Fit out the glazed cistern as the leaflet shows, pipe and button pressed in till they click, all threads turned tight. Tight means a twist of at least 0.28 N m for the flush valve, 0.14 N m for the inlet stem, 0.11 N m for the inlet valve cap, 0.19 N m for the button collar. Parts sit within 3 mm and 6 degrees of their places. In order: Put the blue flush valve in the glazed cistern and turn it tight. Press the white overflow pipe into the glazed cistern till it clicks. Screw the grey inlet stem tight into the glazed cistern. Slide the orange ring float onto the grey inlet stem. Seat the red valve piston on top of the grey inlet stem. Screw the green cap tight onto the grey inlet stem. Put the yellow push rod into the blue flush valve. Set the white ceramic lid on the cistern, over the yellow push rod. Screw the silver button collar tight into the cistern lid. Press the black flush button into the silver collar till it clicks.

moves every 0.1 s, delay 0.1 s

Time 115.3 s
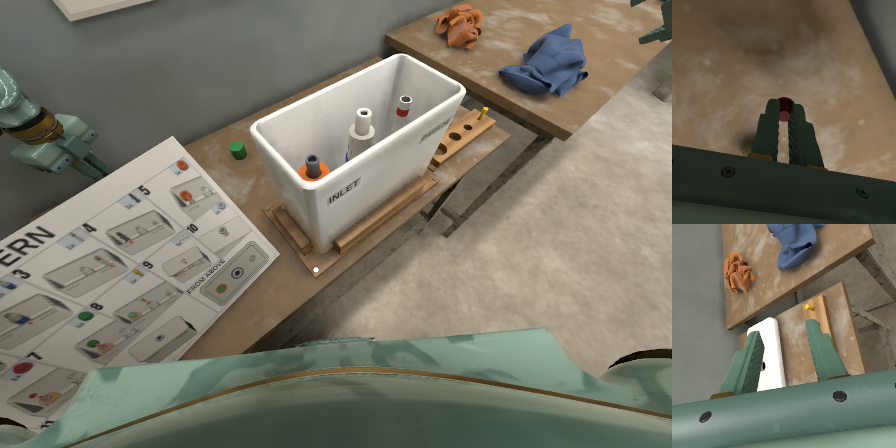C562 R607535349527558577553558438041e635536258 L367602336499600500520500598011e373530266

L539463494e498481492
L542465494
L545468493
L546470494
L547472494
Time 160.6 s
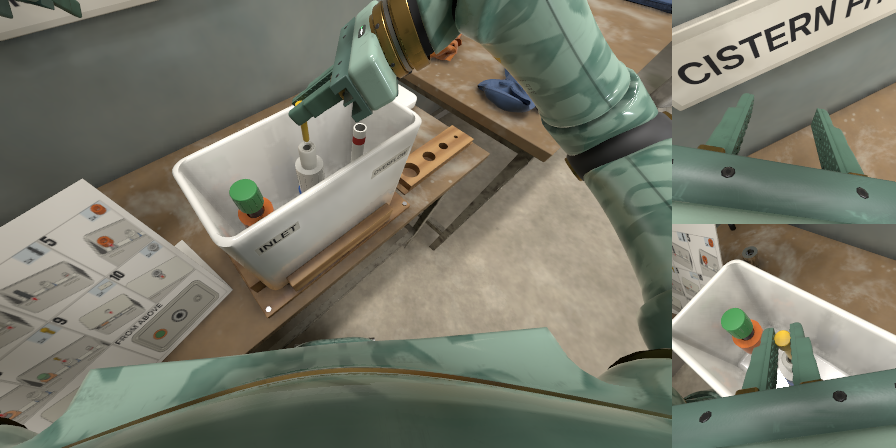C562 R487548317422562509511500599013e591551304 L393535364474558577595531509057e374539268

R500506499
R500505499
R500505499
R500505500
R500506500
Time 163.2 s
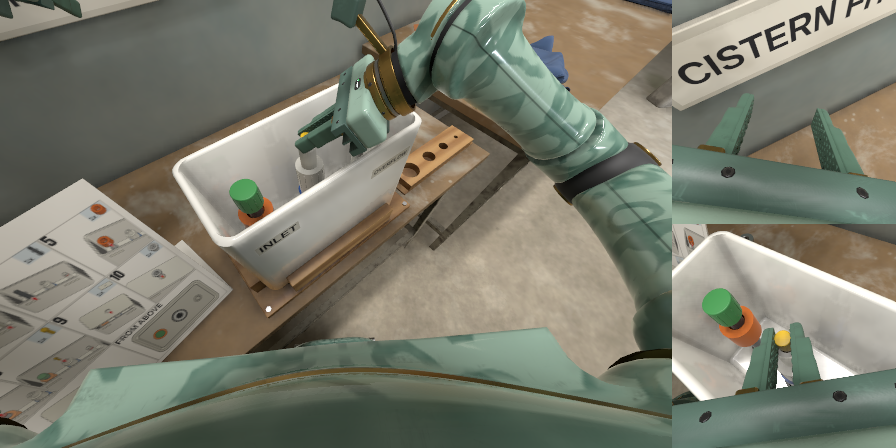C562 R487560317422562509511500599013e593560300 L393535364474558577595531509057e374539268

R500499500500500500518
hold
R500499499
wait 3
R500499500
hold
hold
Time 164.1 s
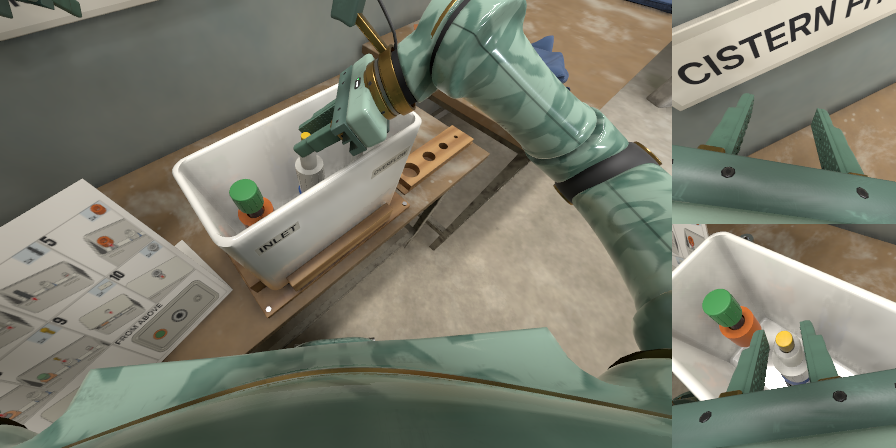C562 R487560317422562509511500599031e593560300 L393535364474558577595531509057e374539268

hold
R500494499 L495499496501497498500
R500488499 L489499492502494496500
R500480499 L482499486503490493500
R501476498 L475500482503487491500
R502480496 L467500477504486490500
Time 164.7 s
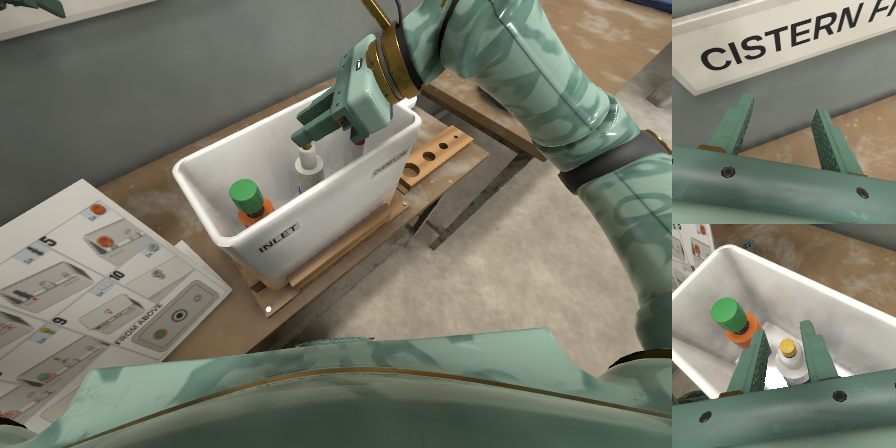C562 R487554317422562509511500599031e592556302 L387535360470557576595523521057e372538265

R505486493 L463500474504485490500
R511493486 L465499476504485491500
R517497480 L471499479505486491500
R519499478 L480499485504489493500
R518500478 L487499490503492495500
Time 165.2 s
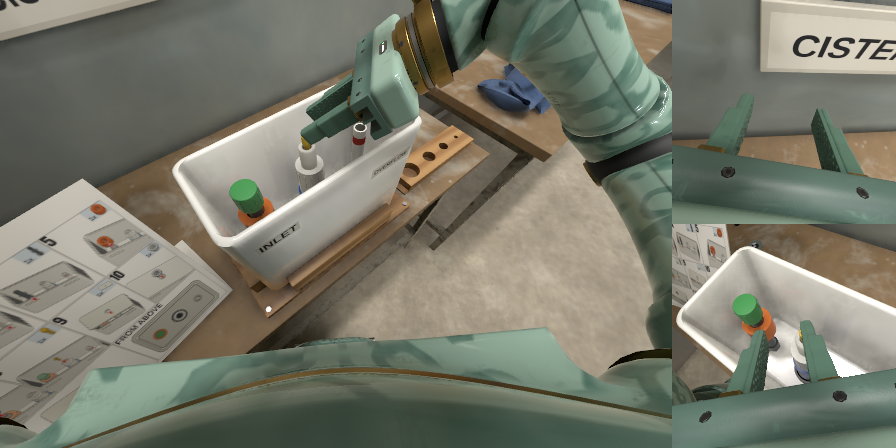C562 R492549310422562509511500599031e597551301 L370535348460557572588503546057e366537252

R515501482 L493500495
R510500487 L498500498500498500500
R505500493
L500499500500500500500
hold
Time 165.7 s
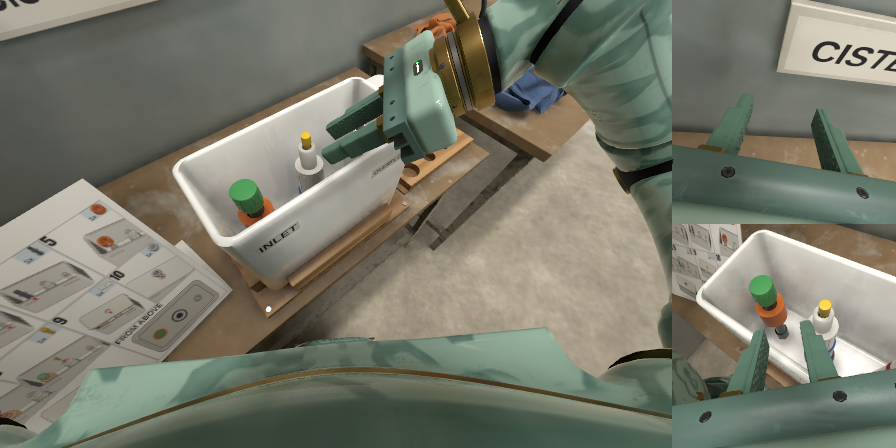C562 R498549303422562509511500599031e604551297 L367535347457557570586500552057e365537249

hold
hold
B501498506
B502494517
B503489530
B505485541
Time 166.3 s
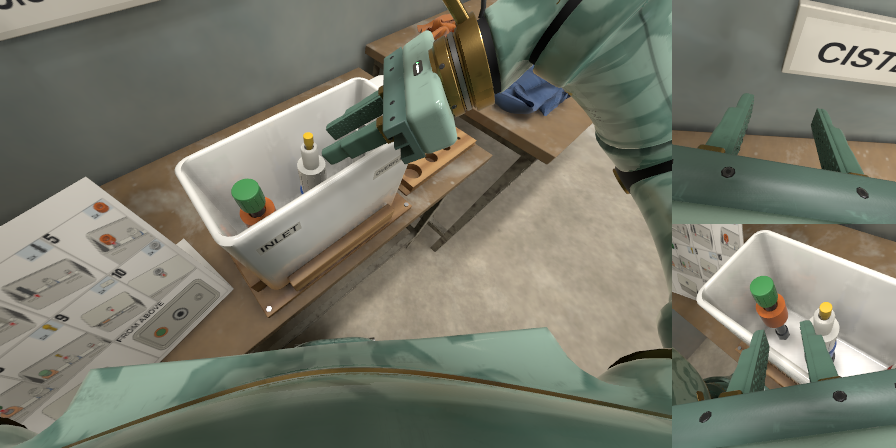C562 R498549303422562509511500599031e604551297 L367535347458558570586500552057e365537249

B506482551
B507479561
B508476568
B510474573
B510473576
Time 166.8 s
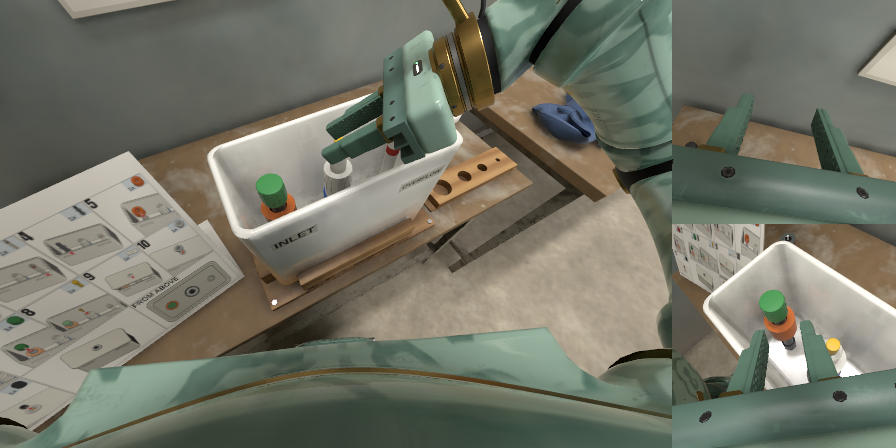C562 R498549303422562509511500599031e604551297 L367535347458557570586500552057e365537249

B510473577
B510473577
B510474575
B509476570
B507478563
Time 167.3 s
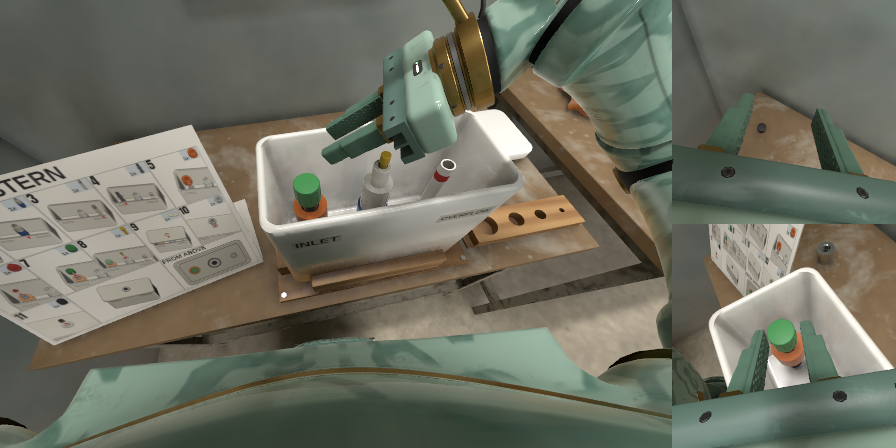C562 R498549303422562509511500599031e604551297 L367535347458557570586500551057e365537249

B506480556
B505484547
B504488535
B503492523
B502496510
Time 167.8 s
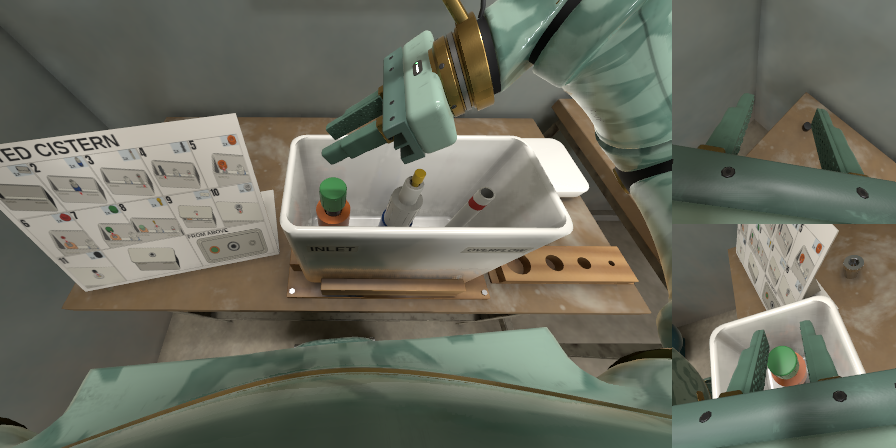C562 R498549303422562508511500599031e604551297 L367535347458557570586500551057e365537249

hold
hold
hold
R506501502498502499469
R513502505495504497500
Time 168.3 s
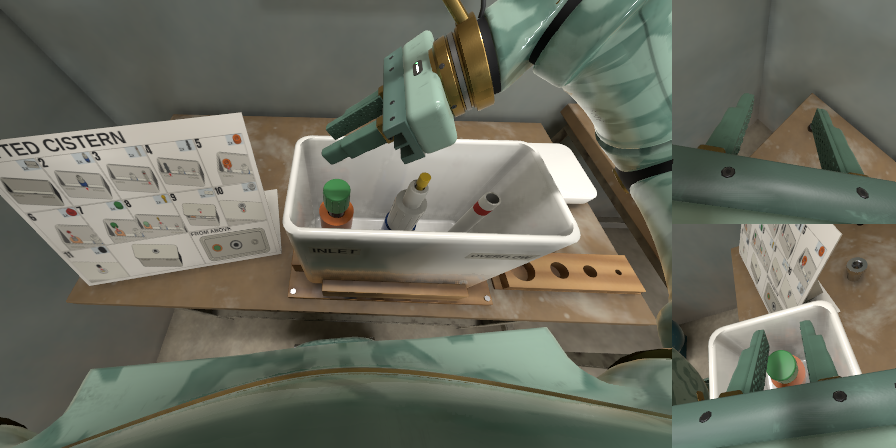C562 R498549303422562509511500599031e604551297 L367535347458557570586500551057e365537249

R521504508492506495500
R529506512489508493500
R539507516489510492500
R546508519489511492500
R550509521489511492500
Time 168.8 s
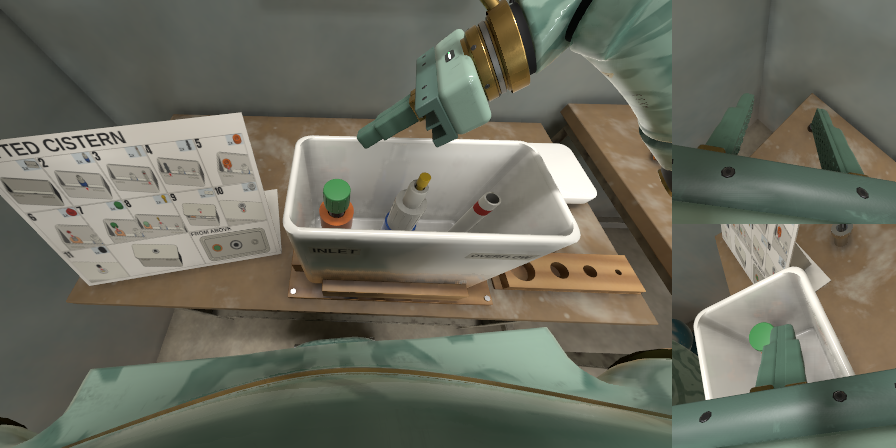C562 R509551308428569508522512597000e613546291 L367535347458557570586500551057e365537249

R550509521490510493500
R551510522490511492500
R551510522491511492500
R551509522491512492500
R552509522491512491500
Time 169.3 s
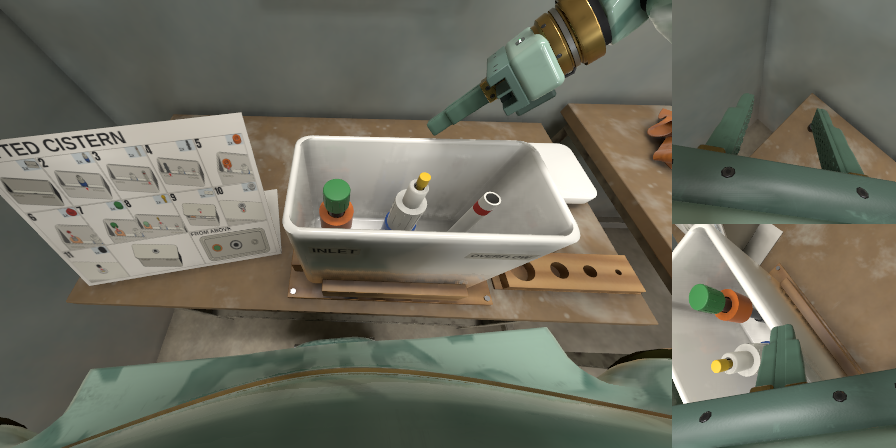C562 R538557320441580507545526585000e625541278 L367535347458557570586500551057e365537249

R551510522492512491500
R551510522492512492500
R552511522492513492500
R551512522493513491500
R551515522494513491500
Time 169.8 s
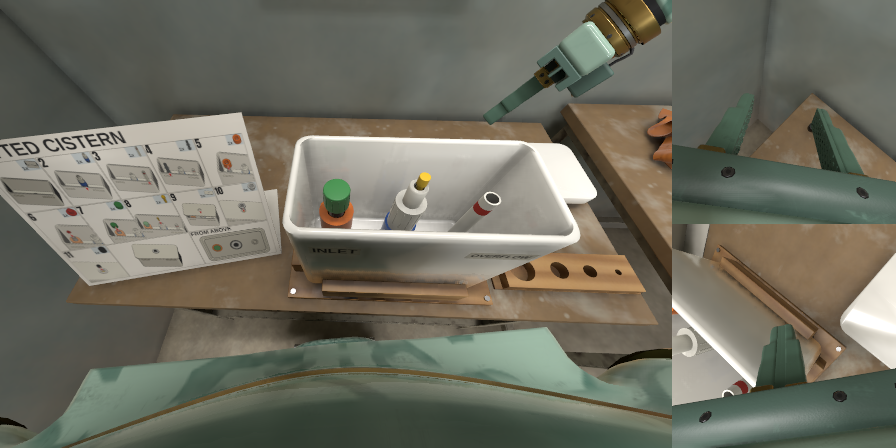C562 R566562332454589505567531568000e629538273 L367535347458557570586500551057e365537249

R550517522494514491500
R549519521494514491500
R548522521495514491500e497499506
R546526520495514491500
R544530520496514490500
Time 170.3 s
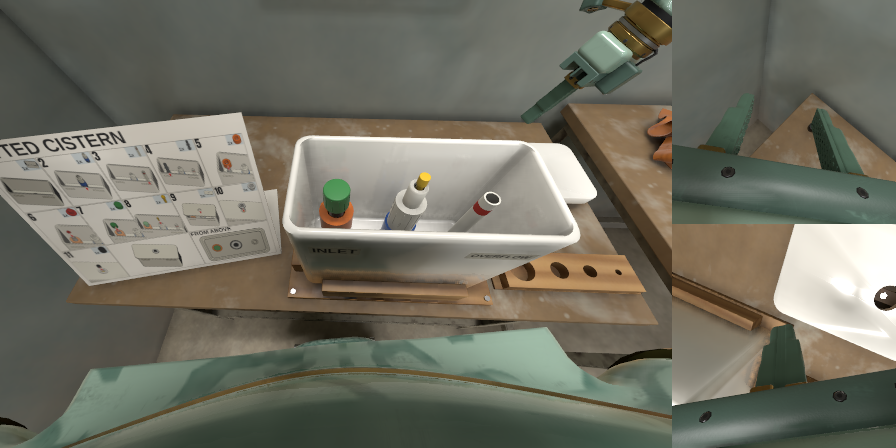C562 R592572343469595503585526545000e628538274 L367535347458557570586500551057e365537249

R540535518496514490500
R536540516497514491500
R530544513497514491500
R523545510498514490500
R515542506498515490500
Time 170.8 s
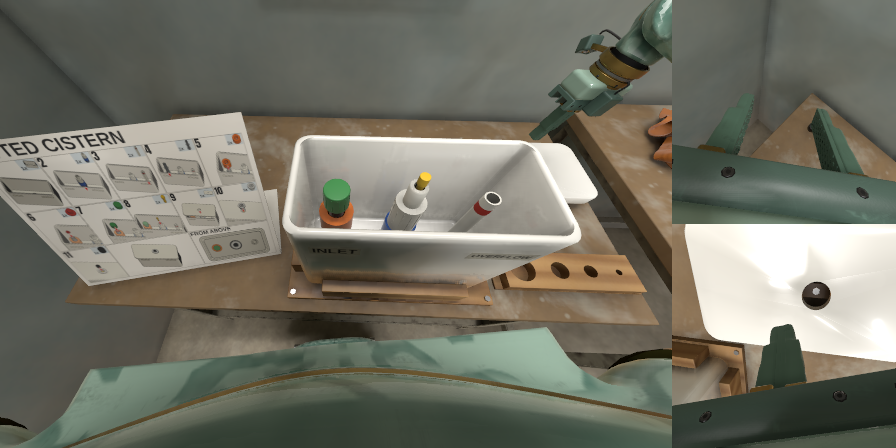C562 R613591352485599501597515520000e624543279 L367534347458557570586500551057e365537249

R508535504499514491500
R504526502500511492500
R502517501500508494500
R501508500
hold
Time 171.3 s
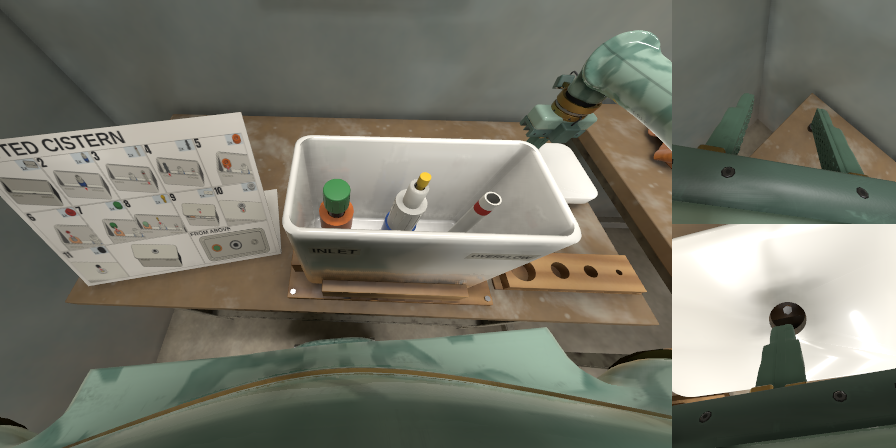C562 R618608354499600500600501497000e621549281 L367534347458558570586500551057e365536249

hold
hold
R501504499
R502510499
R502517499
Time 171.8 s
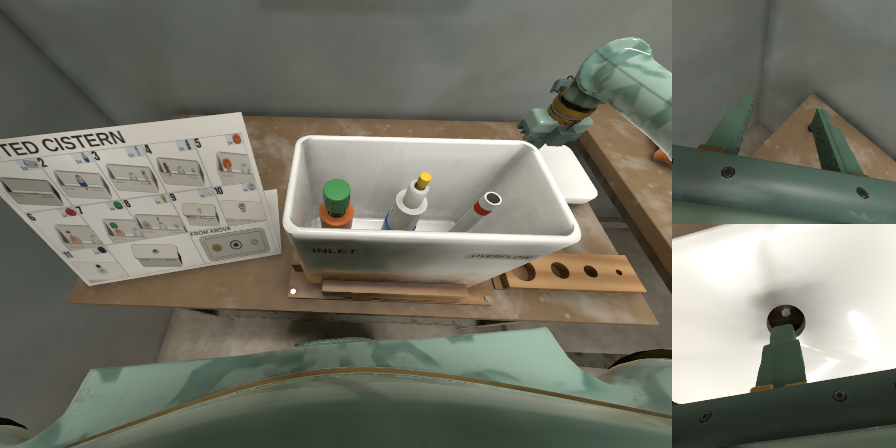C562 R618610353500600500600500496000e621549281 L367534347458557570586500551057e365537249

R500521500
R500516500
R500509499500501500500
R500504499
R500502500500500500530
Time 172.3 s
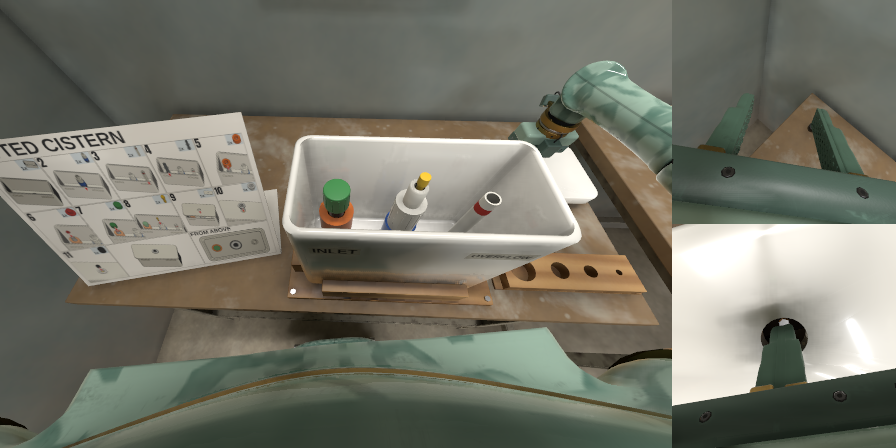C562 R619618353500600500600500496000e620553281 L367534347458558570586500551057e365537249

R500502500
R500503500
hold
hold
hold
hold
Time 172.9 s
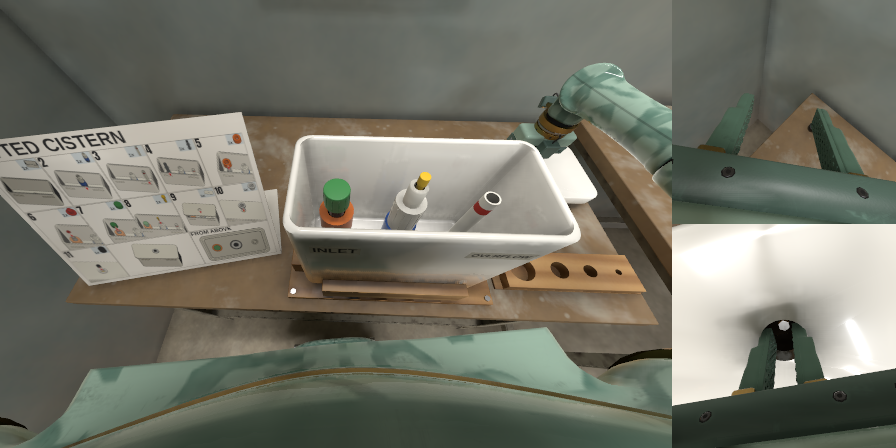C562 R619619354500600500600500496017e620553282 L367534347458557570586500551057e365537249

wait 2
R500497499
R500490499
R499477499e504487499
R499461499
R498445499
R497437499
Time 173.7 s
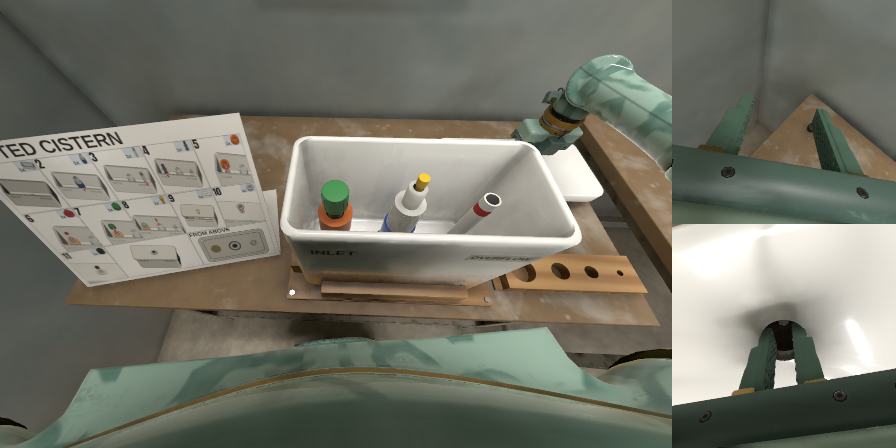C562 R618614352500600499600500496017e620550280 L367534347458558570586500551057e365536248

R495435499
R494434497
R491434495
R489435494
R484436492
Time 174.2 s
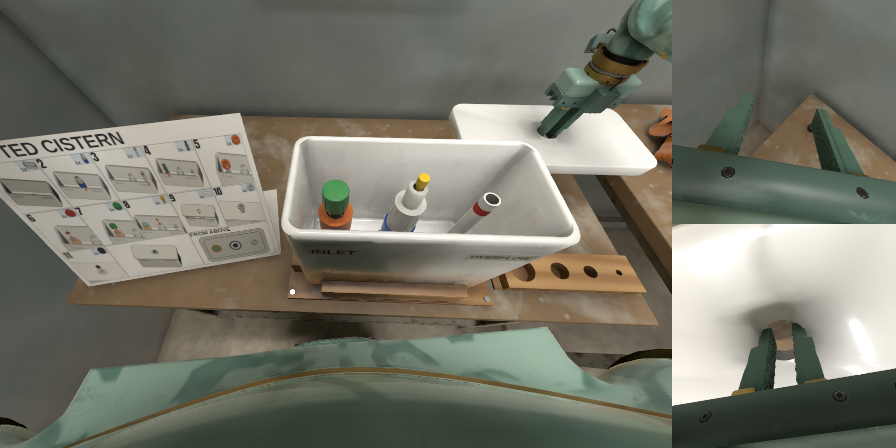C562 R616586351500600498600499495017e623540280 L367535347458558570586500552057e365536249

R480438489
R475442485
R470447482
R464456479
R460464477e502475493
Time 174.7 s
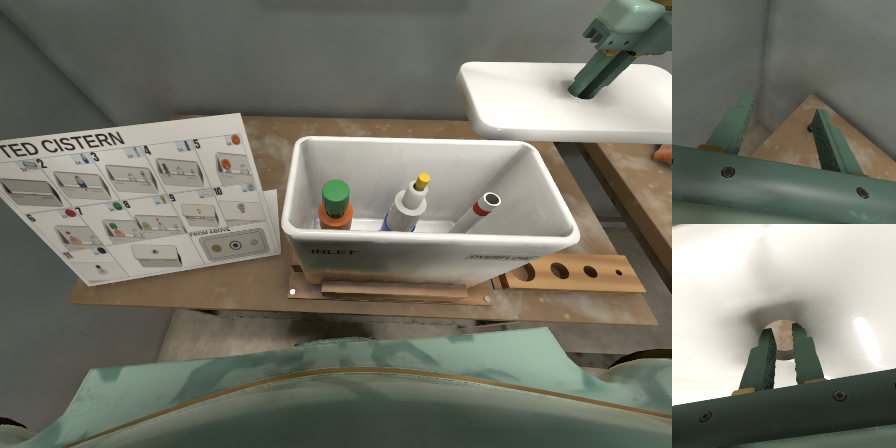C562 R607563346501600498600499495017e624528279 L367535347458558570586500552057e365536249

R456474474e502479493
R454481471e501485495
R451485469
R451485469
R451486470
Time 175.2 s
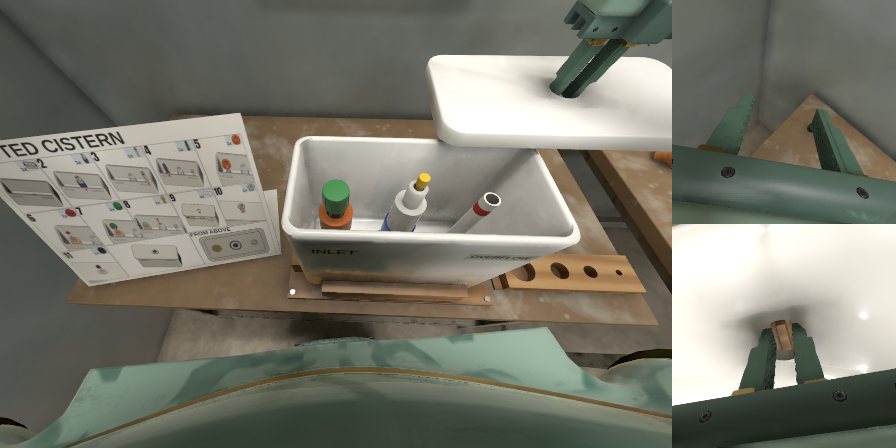C562 R583554331502600499600498494017e625521276 L367535347458558570586500552057e365536249

R450487470501498502500
R452487470
R451487469
R452487469
R452487470
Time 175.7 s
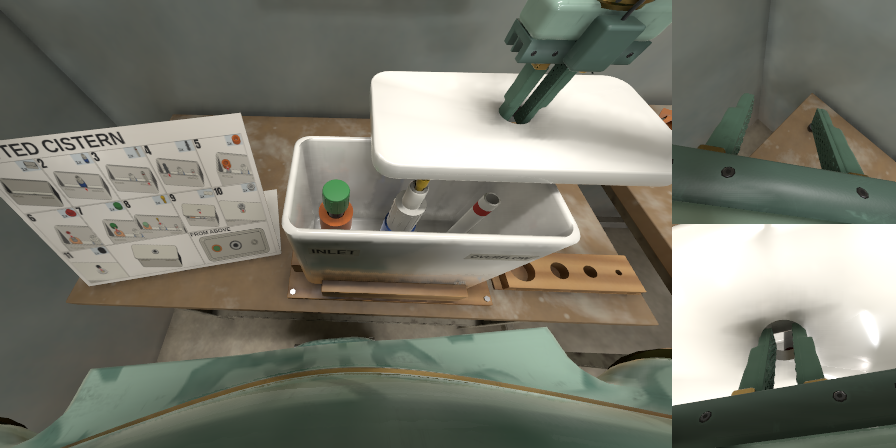C562 R558552316501600500600499495017e619515282 L367535347458558570586500552057e365537249

R453487470
R454487471
R461488475
R468488479
R478489485
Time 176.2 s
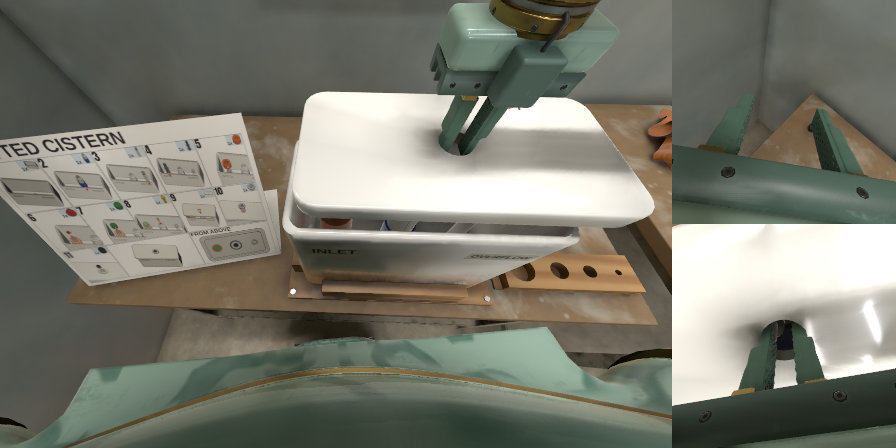C562 R535551302501600500600499495017e606507292 L367535347458558570586500552057e365537249

R485489489
R492489494
hold
hold
hold
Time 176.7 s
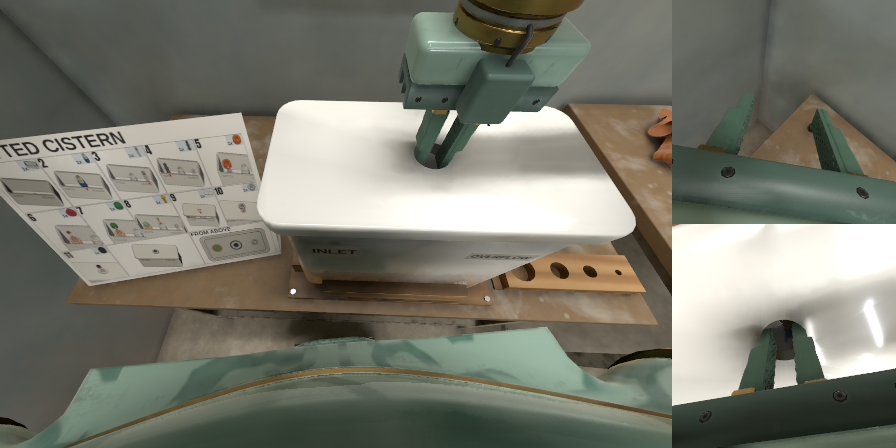C562 R528551297500600500600500496017e600504295 L367535347458558570586500551057e365537249

hold
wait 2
R500493498
R502495498
R503496498500501500500
R502496498
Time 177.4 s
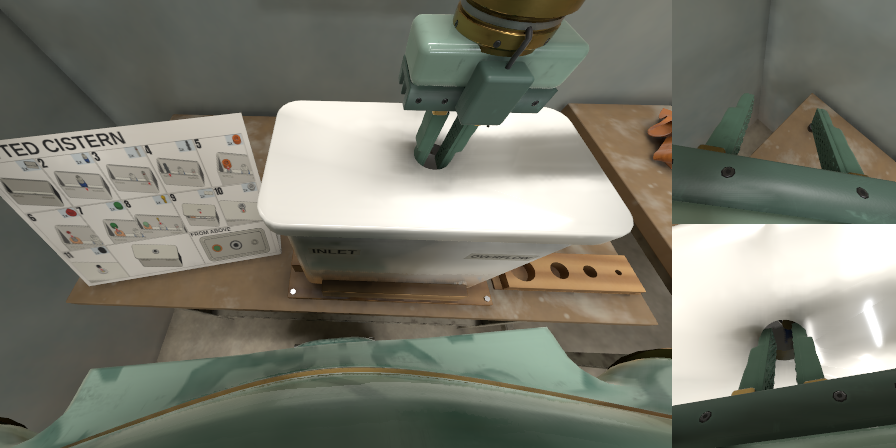C562 R529552297500600500600500496017e601505295 L367535347458558570586500551057e365537249

R500497498
R500497498
R500497498
R500497498
R500497498
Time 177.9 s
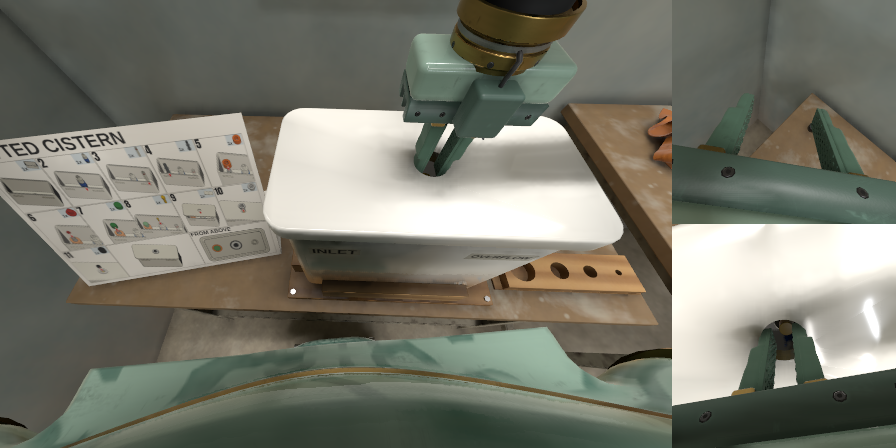C562 R529554297500600500600500495017e601507295 L367535347458558570586500551057e365537249

R500496499
R500496498
R500497498
R500497498
R500497499
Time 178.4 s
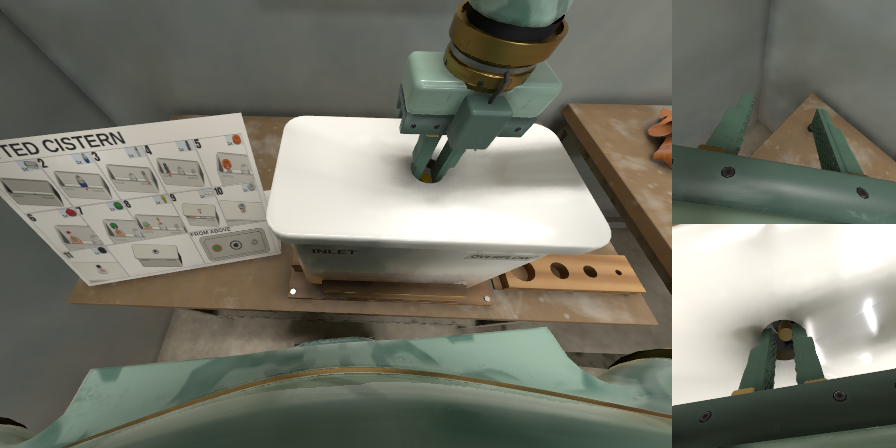C562 R529557297500600500600500495017e601508296 L367535347458558570586500551057e365537249

R500499499
R500501499
R500503499
R500505499
R500507499
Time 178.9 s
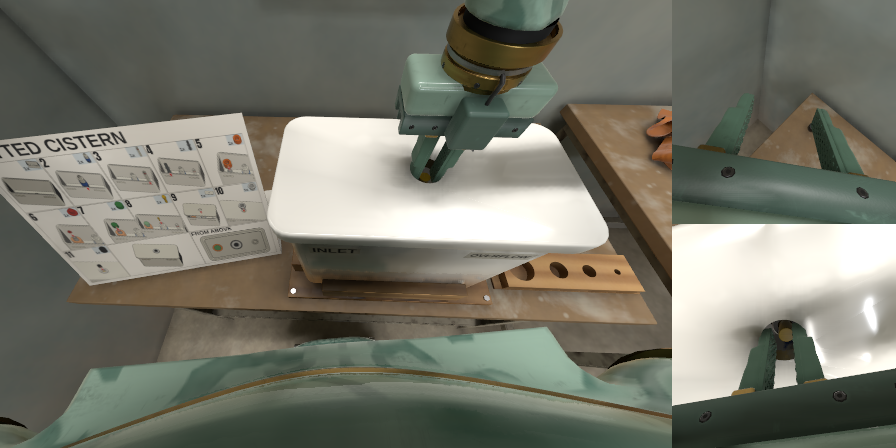C562 R529558298500600500600500495017e601509297 L367535347458557570586500551057e365537249

R500509499
R500498500500500500500 L500499500
hold
hold
hold
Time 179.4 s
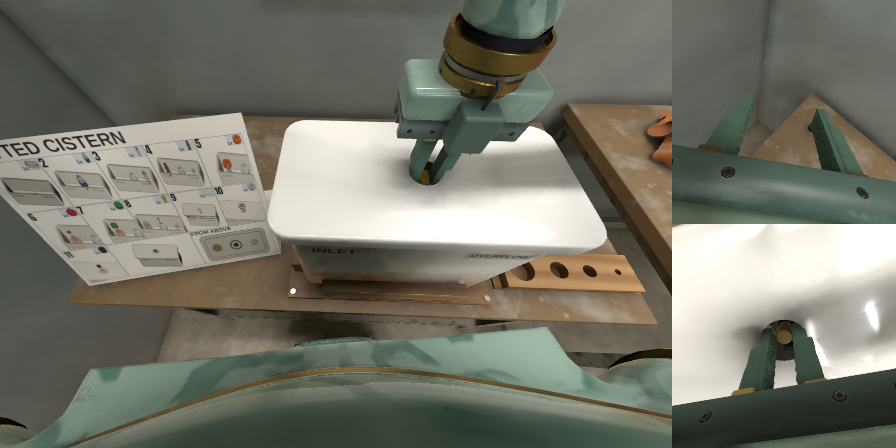C562 R529559297501600500600499495017e601509297 L367535347458558570586500551057e365537249

hold
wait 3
R499497499500500501495
hold
R500498499
hold
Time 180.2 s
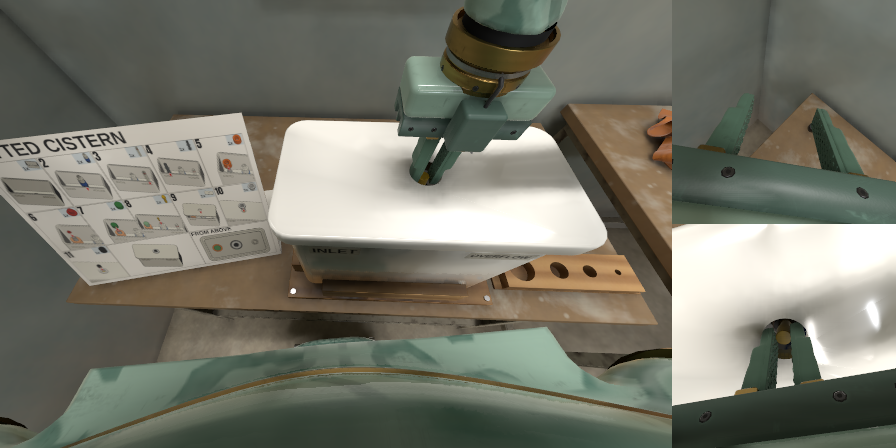C562 R529558297500600500600500495014e601509297 L367535347458558570586500551057e365537249

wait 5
R500499499
hold
hold
hold
R500499499501500500503
hold
R500498499
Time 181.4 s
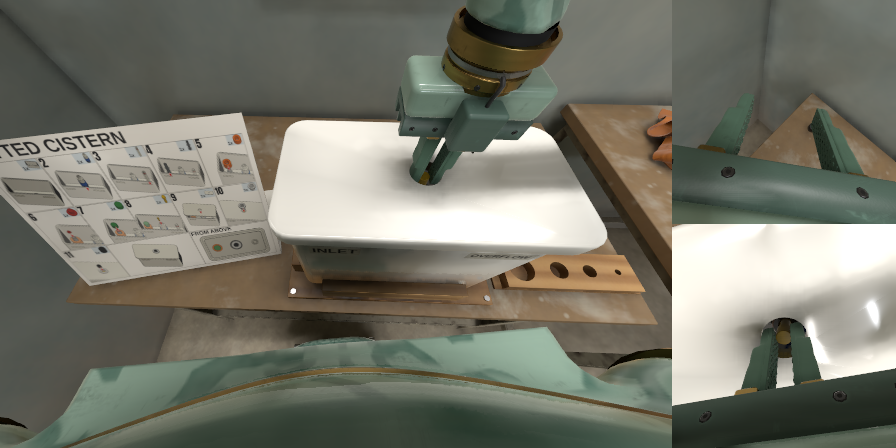C562 R529558297500600500600500495016e602509297 L367535347458558570586500551057e365537249

hold
R500499499
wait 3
R500497499
R500494499
R500490499
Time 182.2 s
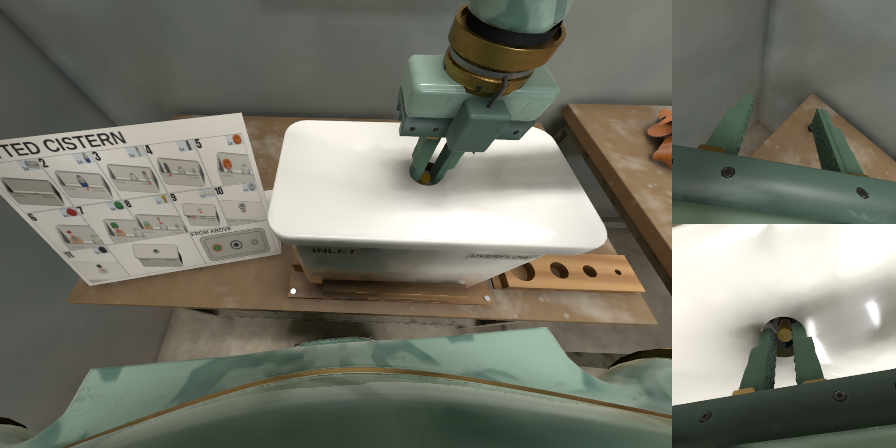C562 R529557297500600500600500495017e602508296 L367535347458558570586500551057e365537249

R500488499
R500489499
R500492500
R500495500
hold
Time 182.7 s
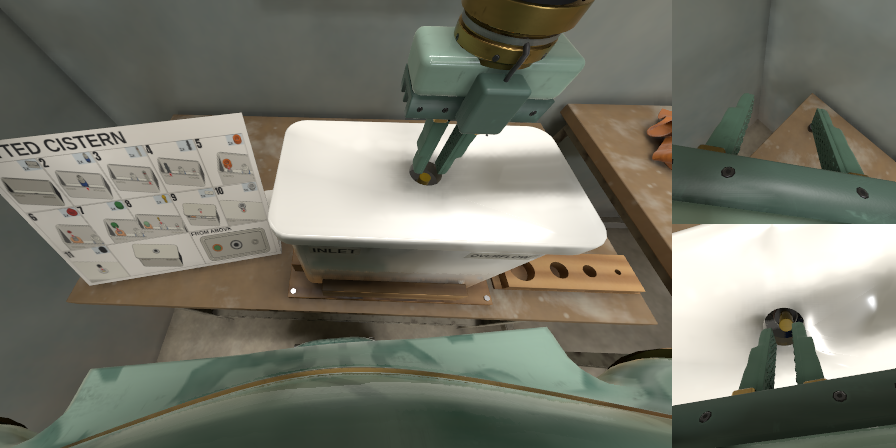C562 R529553297500600500600500495017e601505295 L367535347458557570586500551057e365537249

hold
hold
R501494500
R503489502501500499540
R509487508504501499540
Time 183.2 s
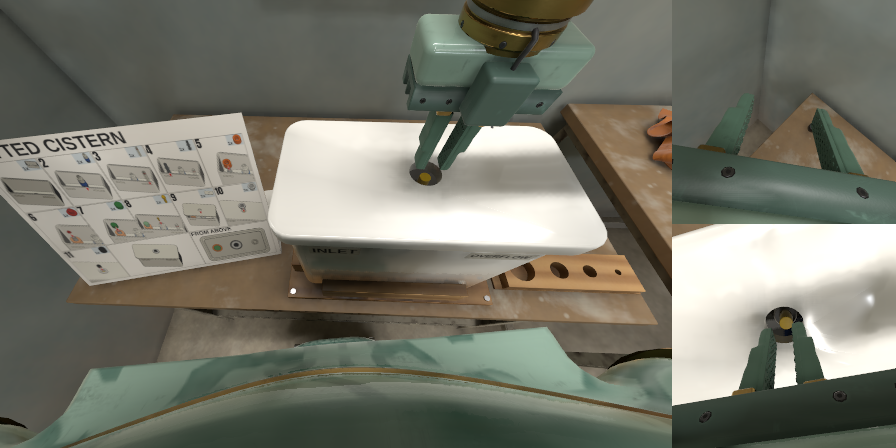C562 R529550297500600501600500495022e601504295 L367535347458558570586500551057e365537249

R517488515507502498522
R526489524510503497500
R533490532513503496500
R538491537514504496500
R542491539514504496500
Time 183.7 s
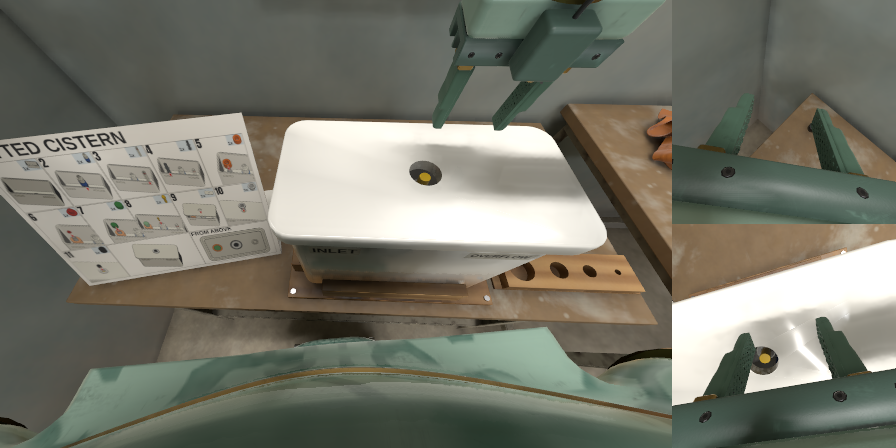C562 R542545310505598517599497490060e608503289 L367535347458557570586500551057e365537249

R543492540514504496500
R542493541514504496500
R543493541514504497500
R543494540514503497500
R543494540515503497500
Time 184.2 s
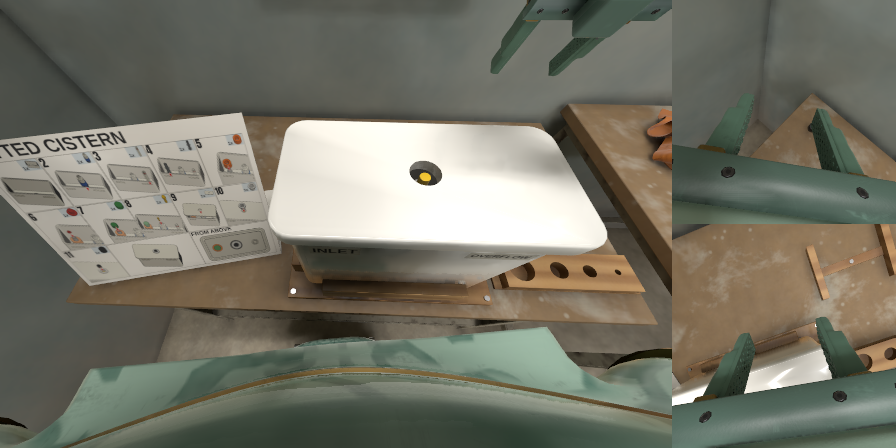C562 R564541331512591540598494482060e620512281 L367535347458558570586500551057e365537249

R542494540515504497500
R542493540515504497500
R542493540515503497500
R542493539515503498500
R541493538515503498500
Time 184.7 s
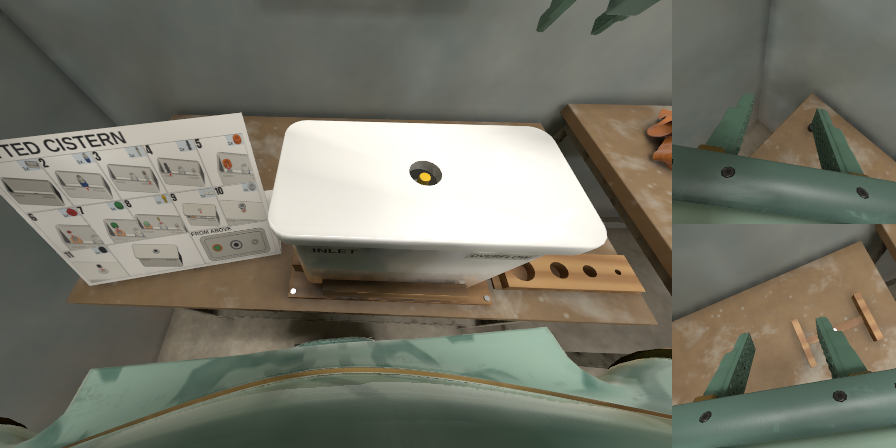C562 R587538353520577561597495475060e626523276 L367535347458558570586500551057e365537249

R535493533515502498500
R529493528515502498500
R520495519513502498500
R513496513510501498500
R506498506
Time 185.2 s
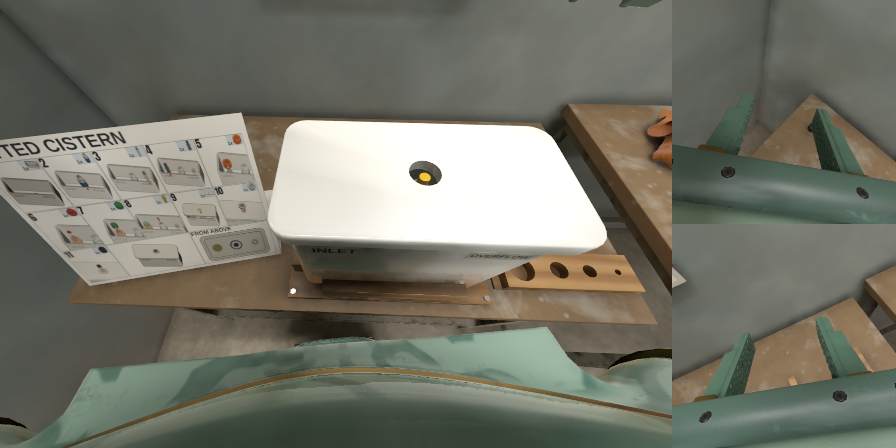C562 R602535368525560576595499470060e629529272 L367535347458557570586500551057e365537249

hold
R500499500
hold
B500500499
B500504490
B499510474
B499517456
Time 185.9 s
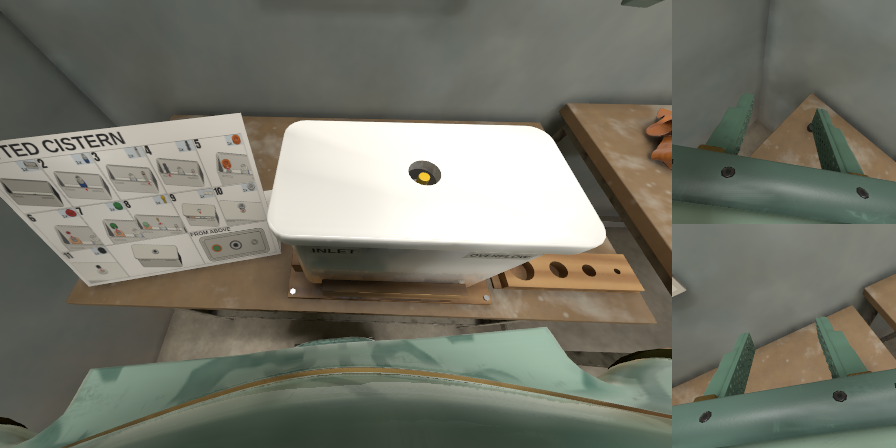C562 R603535369525557578595499470060e629530271 L367535347458557570586500551057e365537249

B499522444
B499525438
B499524439
B499521446
B499516460
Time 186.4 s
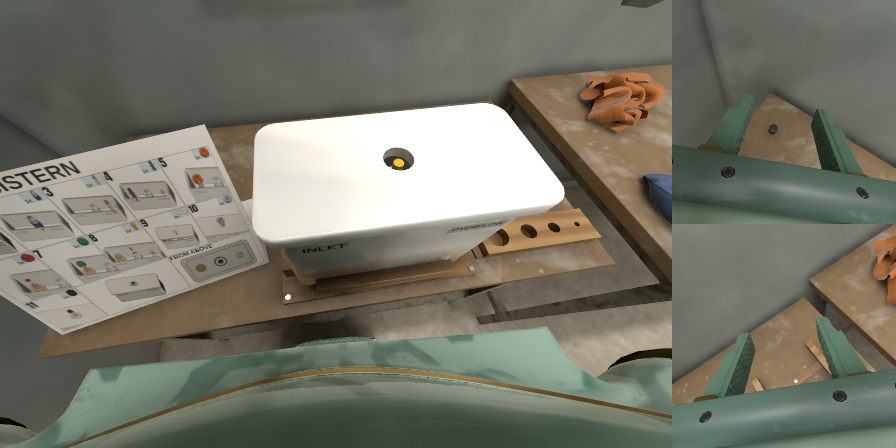C562 R604535369525557578595499470060e630530271 L367535347458558570586500551057e365537249

B499509478
hold
hold
hold
hold
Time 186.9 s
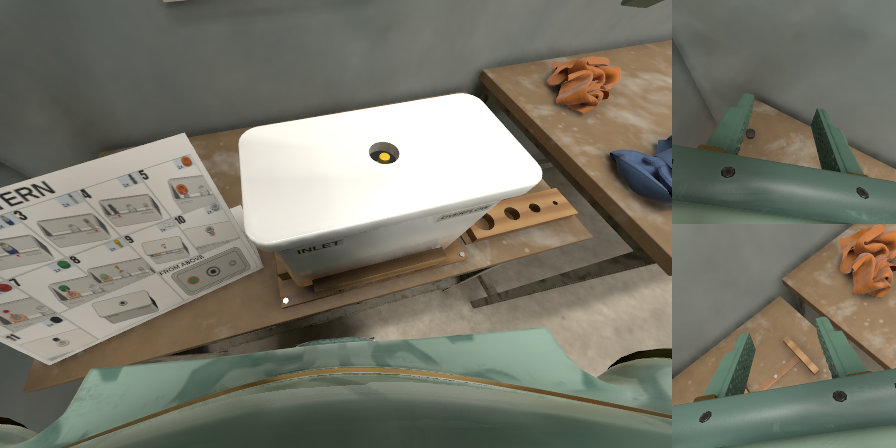C562 R603535369525557578595499470060e630530271 L367535347458557570586500552057e365537249

hold
L501501500
L505506502499500497500
L512516506498499492500e502500506
L520528511497498486500e503500509
L528539513495496481500e504500512
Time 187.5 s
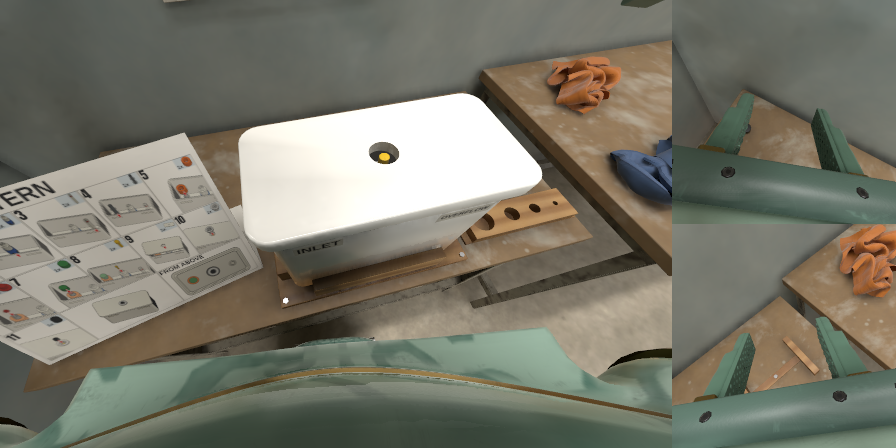C562 R603535369525557578595499470060e630530271 L370538348461561569585496552057e366537251

L535549513493494477500e506500517
L540555510490491474500e508499520
L543558506488487472500e509497521
L544559501486483472500e511495523
L541557496484479475500e512494523
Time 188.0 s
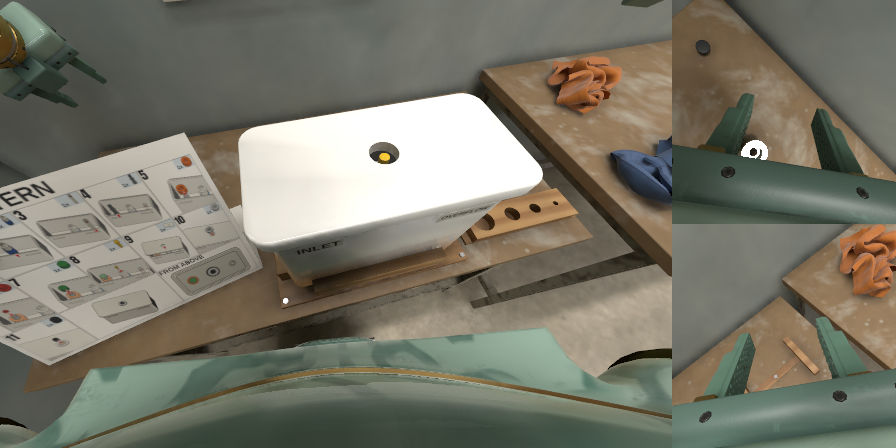C562 R603535369525557578595499470060e630530271 L389565354483583554569471567057e369536260

L537554491483475478500e513492523
L530549487482471481500e513490521
L521543485483469485500e513489519
L513536485484469490500e513488517
L507529486486469493500e512489515
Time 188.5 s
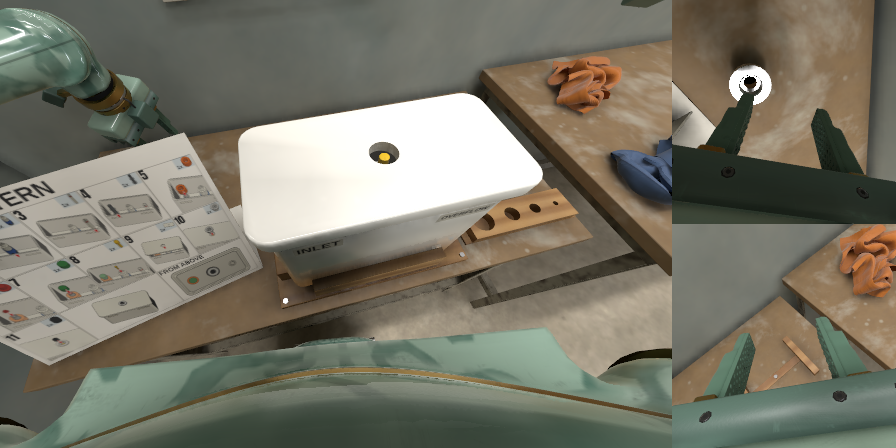C562 R603535369525557578595499470060e629530271 L406594349500598521516479596057e376532272

L501522488489471496500e511488513
L497515490491475498500e509489510
L495510492493480500500e508490508
L495507495496485501500e505494505
L497503497498492500500e503496503
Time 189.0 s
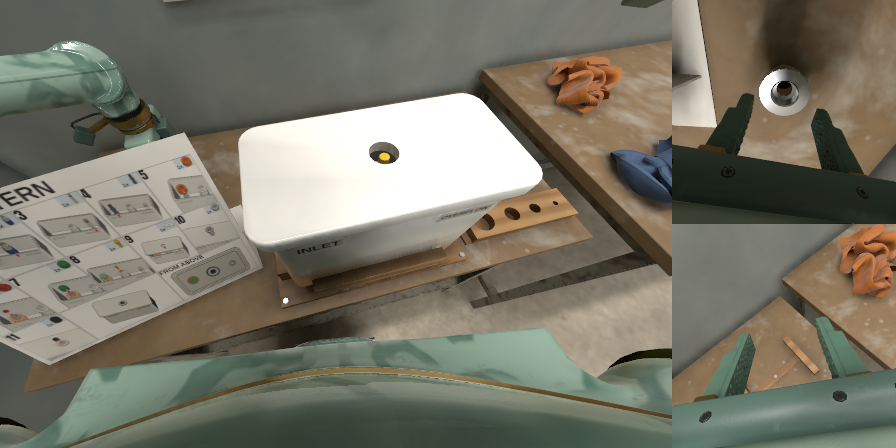C562 R603535369525557578595499470060e630530271 L407605343501600502466499594057e382526278

L499501498499497500500
hold
hold
L500499500
L500499500500500500524
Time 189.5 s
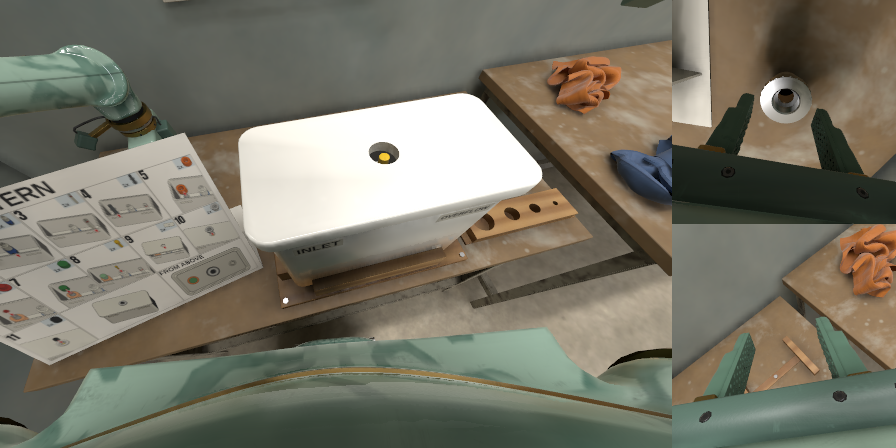C562 R603535369525557578595499470060e629530271 L406606343500600500459500591057e383525279

hold
hold
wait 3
L501503501
L502508503
L502515503
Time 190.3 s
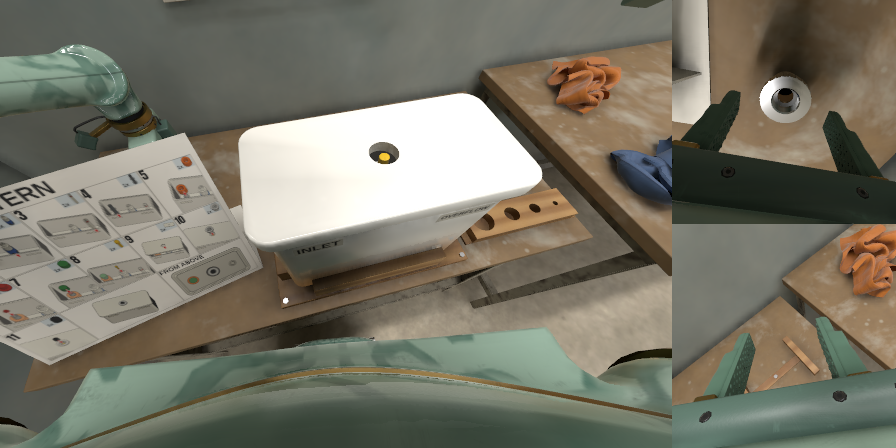C562 R603535369525557578595499470060e630530271 L406606343500600500459500591081e383525279

L501518501
L500516500
L500512500
L500506500
hold
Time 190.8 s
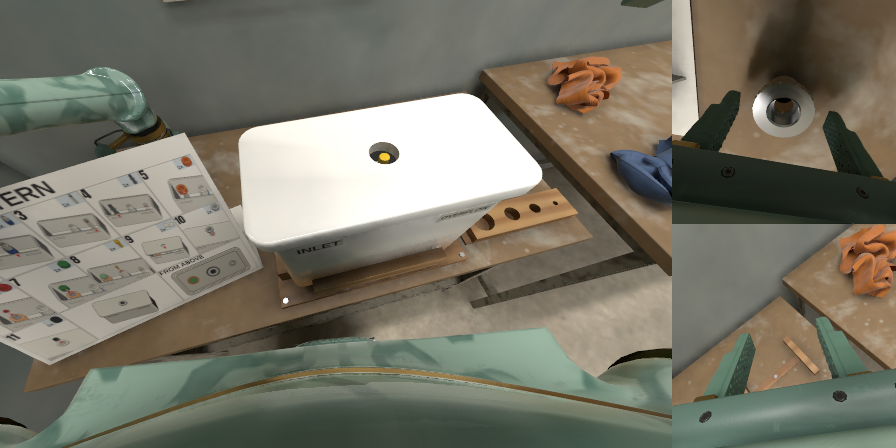C562 R603535369525557578595499470060e630530271 L407615344500600500459500591081e385530282

hold
L500499499501500500460
L500500500501500500460
L500500500500500500460
L500500499500500500490
